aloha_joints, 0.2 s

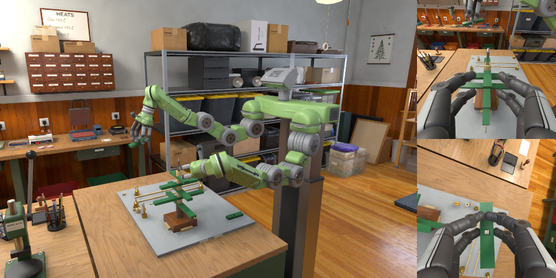R joints 7 77 36 16 48 -135 112, 740 -289 377, 36 -9 -93, 31 -93 21, 0, tips 18 -10 143, 18 5 141, -18 19 146, -18 -18 146. L joints 14 40 51 29 132 -145 82, 633 99 322, 3 -92 -39, -100 -3 0, 38, tips 18 27 147, 18 -27 147, -18 -27 147, -18 27 147. Torso joints 667. Base. Camera 1112 1104 749, -48 -84 -25, -87 49 0
[0.240, 0.692, 0.897, 0.506, 2.312, -2.529, 1.433, 0.30, 0.018, 0.027, 0.147, 0.018, -0.027, 0.147, -0.018, -0.027, 0.147, -0.018, 0.027, 0.147, 0.120, 1.339, 0.629, 0.272, 0.829, -2.355, 1.949, 0.00, 0.018, -0.010, 0.143, 0.018, 0.005, 0.141, -0.018, 0.019, 0.146, -0.018, -0.018, 0.146, 0.667, 0.000, 0.000, 0.000]

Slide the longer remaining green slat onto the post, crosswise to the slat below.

[0.240, 0.691, 0.898, 0.507, 2.315, -2.531, 1.438, 0.30, 0.018, 0.026, 0.147, 0.018, -0.027, 0.147, -0.018, -0.027, 0.147, -0.018, 0.026, 0.147, 0.109, 1.360, 0.658, 0.231, 0.783, -2.301, 2.194, 0.14, 0.018, -0.018, 0.145, 0.018, 0.016, 0.145, -0.018, 0.016, 0.145, -0.018, -0.015, 0.145, 0.665, 0.000, 0.000, 0.000]
